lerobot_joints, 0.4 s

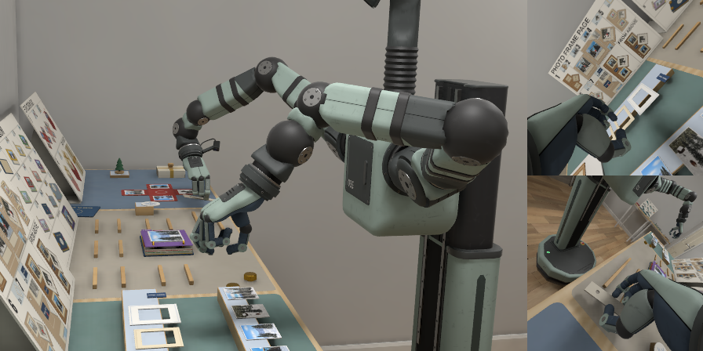R joints 141 50 -11 75 25 -79 -153, 378 -477 31, -10 -1 -100, -10 100 0, 8, tips 15 24 91, 15 52 92, 6 37 56, -8 35 50. L joints 154 68 43 120 66 2 -42, 469 330 135, 1 -1 -100, -100 0 -1, 9, tips 15 -24 91, 15 -55 92, 5 -37 62, -8 -34 55. Torso joints 606. Base. Camera 648 1364 469, -22 -96 -19, -97 22 3
{"right_j1.pos": 141.3, "right_j2.pos": 49.6, "right_j3.pos": -10.8, "right_j4.pos": 75.5, "right_j5.pos": 24.9, "right_j6.pos": -79.0, "right_j7.pos": -153.4, "right_grip.pos": 9, "right_thumb_x.pos": 14.5, "right_thumb_y.pos": 24.1, "right_thumb_z.pos": 90.6, "right_index_x.pos": 15.3, "right_index_y.pos": 51.7, "right_index_z.pos": 92.0, "right_middle_x.pos": 5.6, "right_middle_y.pos": 36.8, "right_middle_z.pos": 55.6, "right_ring_x.pos": -8.3, "right_ring_y.pos": 34.8, "right_ring_z.pos": 50.2, "left_j1.pos": 154.3, "left_j2.pos": 67.5, "left_j3.pos": 42.8, "left_j4.pos": 119.7, "left_j5.pos": 65.6, "left_j6.pos": 1.8, "left_j7.pos": -42.3, "left_grip.pos": 11, "left_thumb_x.pos": 14.6, "left_thumb_y.pos": -24.4, "left_thumb_z.pos": 90.5, "left_index_x.pos": 14.8, "left_index_y.pos": -54.7, "left_index_z.pos": 91.9, "left_middle_x.pos": 5.4, "left_middle_y.pos": -37.0, "left_middle_z.pos": 62.0, "left_ring_x.pos": -8.3, "left_ring_y.pos": -33.6, "left_ring_z.pos": 55.1, "t1.pos": 606.0, "forward.pos": 0.0, "left.pos": 0.0, "turn_left.pos": 0.0}

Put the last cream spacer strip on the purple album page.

{"right_j1.pos": 142.0, "right_j2.pos": 49.2, "right_j3.pos": -11.2, "right_j4.pos": 75.5, "right_j5.pos": 25.0, "right_j6.pos": -79.6, "right_j7.pos": -153.2, "right_grip.pos": 0, "right_thumb_x.pos": 14.5, "right_thumb_y.pos": 26.9, "right_thumb_z.pos": 89.3, "right_index_x.pos": 15.4, "right_index_y.pos": 48.5, "right_index_z.pos": 90.5, "right_middle_x.pos": 5.5, "right_middle_y.pos": 36.7, "right_middle_z.pos": 56.4, "right_ring_x.pos": -8.3, "right_ring_y.pos": 34.8, "right_ring_z.pos": 50.1, "left_j1.pos": 154.3, "left_j2.pos": 67.6, "left_j3.pos": 42.8, "left_j4.pos": 119.7, "left_j5.pos": 65.5, "left_j6.pos": 1.9, "left_j7.pos": -42.3, "left_grip.pos": 11, "left_thumb_x.pos": 14.7, "left_thumb_y.pos": -24.0, "left_thumb_z.pos": 90.4, "left_index_x.pos": 14.8, "left_index_y.pos": -54.7, "left_index_z.pos": 91.8, "left_middle_x.pos": 5.4, "left_middle_y.pos": -37.0, "left_middle_z.pos": 62.2, "left_ring_x.pos": -8.3, "left_ring_y.pos": -33.6, "left_ring_z.pos": 54.6, "t1.pos": 605.9, "forward.pos": 0.0, "left.pos": -0.1, "turn_left.pos": 0.0}
